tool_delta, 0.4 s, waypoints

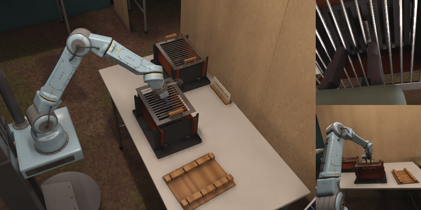R 14 1101 1103, 29 95 12, 41 -1 -91, 36. Base. Camera 1300, -2 72 70, 100 2 0

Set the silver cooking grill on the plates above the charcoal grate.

R497511507500500500464 B500500500
